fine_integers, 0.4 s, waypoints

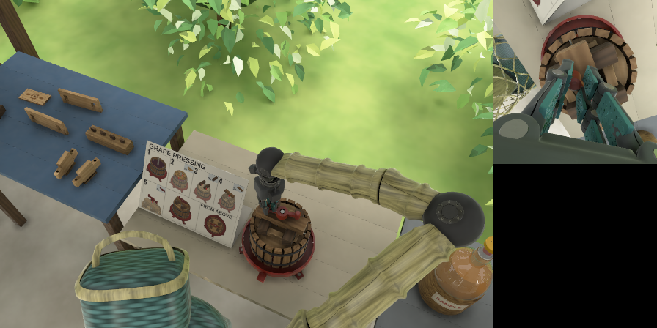R 580 -168 1042, 0 0 -100, 53 -85 0, 17. Base. Camera -107 -193 2207, 58 8 -81, 14 -99 0
58049,-16816,104181,-30178,-8705,15,1661,0,0,0

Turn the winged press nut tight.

61829,-23497,104011,-29052,-11638,-136,1561,79,7,9
